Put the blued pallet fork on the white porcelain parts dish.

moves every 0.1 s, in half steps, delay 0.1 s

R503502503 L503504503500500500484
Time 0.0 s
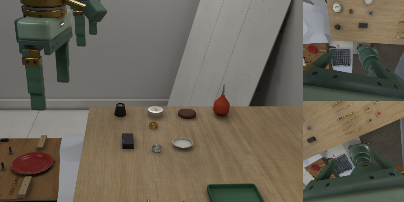C524 R459563395501600500490500401110e439517328 L459564484499600500490500400110e393503507

L521516508499502492500e497514514
L545534518497508482479e508550543
L564556527493510475500
L574572531492510471484
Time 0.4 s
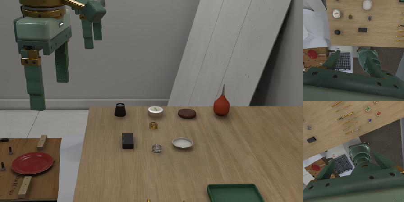C524 R458563394501600500490500401110e439517328 L465568485508600498487499401078e394509512

L574580531493512468500
L572582530493512468484
L567588528494510470500
L566592526494510472500e505604531
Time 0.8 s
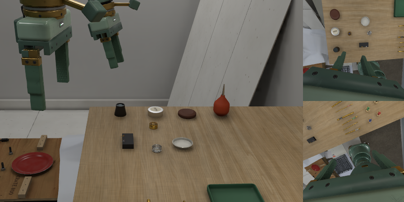C524 R458563394501600500490500401110e439517328 L480585491529595491478497402046e398528523

L564592522494510472500e501602523
L563594520494510470500e503576512
L562592512495510469500e504538505
L559592505496510471500e517508499
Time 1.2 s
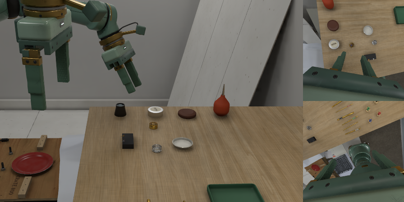C524 R459563395501600500490500401110e439517328 L492604495547587483471497404046e399549528

L552582499496508476500
L543568499496508480500
L528546499496506486500
L516522502
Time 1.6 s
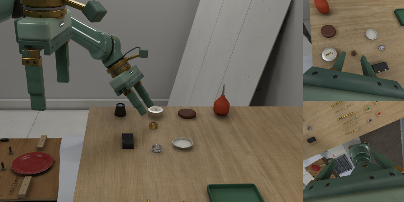C524 R459563394501600500490500401110e439517328 L500619495559578478465500406046e405549527

hold
hold
L506506504500500500500
hold
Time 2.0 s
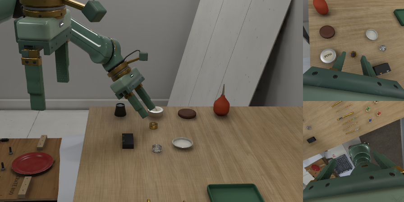C524 R459563394501600500490500401110e439517328 L500620495560577478465500406046e406549526

hold
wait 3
L509508505
L511508506
hold
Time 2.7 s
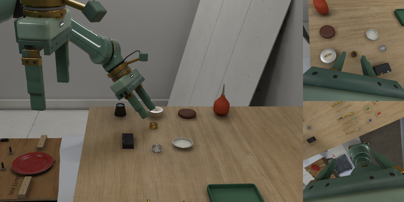C524 R459563394501600500490500401110e439517328 L501620495560577478465500406046e406549526

L506506504
hold
hold
L505506507
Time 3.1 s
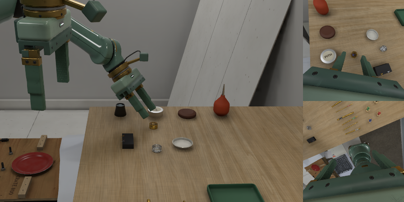C524 R459563395501600500490500401110e439517328 L501620495560577478465500406046e407548526

L504504514500498500500
L501500523500496500500
L499498527502496499500
L498502525500496500500
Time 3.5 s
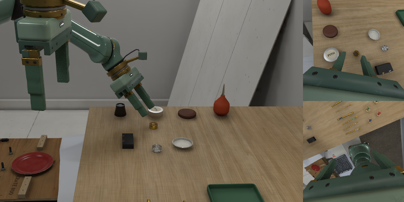C524 R459563394501600500490500401110e439517328 L500620498561577479467501406046e404550527

L478546518498496510500e457596506
L505506502499500503500e474602500
L527484482e497576493
L523486477501504497500e507544491
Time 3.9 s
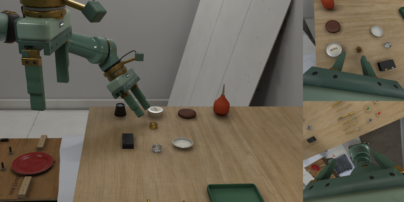C524 R458563395501600500490500401110e439517328 L499619499561576479467500405046e397568528

L513506475500504500500e507538491
L513502484500504500500e508518494
L508504494
L506504499
